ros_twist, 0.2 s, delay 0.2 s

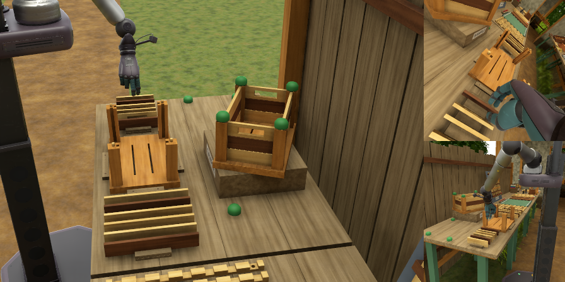R 378 81 162, 4 14 -99, -24 -96 -14, 16, tips 15 31 125, 24 62 125, 7 63 126, -10 40 64, -21 39 58. Base. Camera -93 -1647 977, 36 78 -51, 91 -42 1

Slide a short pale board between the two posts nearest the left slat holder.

twist: {linear: {x: 0.015, y: 0.062, z: -0.099}, angular: {x: -0.17, y: 0.04, z: 0.00}}
gripper: {position: 0.018}
thumb: {thumb_x: 0.000, thumb_y: 0.000, thumb_z: 0.000}
index: {index_x: 0.000, index_y: 0.000, index_z: 0.000}
middle: {middle_x: 0.000, middle_y: 0.000, middle_z: 0.000}
ring: {ring_x: 0.000, ring_y: 0.000, ring_z: 0.000}
little: {little_x: -0.002, little_y: 0.000, little_z: 0.006}
cmd_vel: {linear: {x: 0.000, y: 0.000}, angular: {z: 0.00}}
